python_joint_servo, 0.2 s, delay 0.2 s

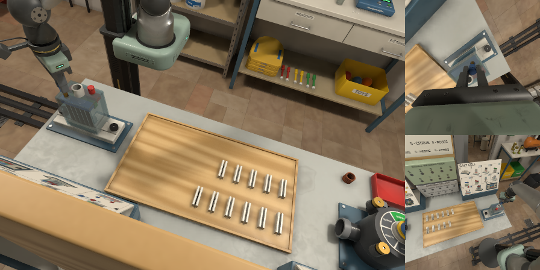R joints 67 24 -40 104 18 58 6, -38 -479 200, 0 0 -100, -86 51 0, 18. Torso joints 576. Base. Camera 421 -898 757, -6 59 -81, 95 28 13
arm.servo_j([1.176, 0.422, -0.701, 1.812, 0.315, 1.018, 0.111])
arm.gripper.move(0.018)
torso.move(0.576)
base.move(0.000, 0.000, 0.000)

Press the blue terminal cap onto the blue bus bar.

arm.servo_j([1.181, 0.434, -0.694, 1.825, 0.327, 0.995, 0.103])
arm.gripper.move(0.000)
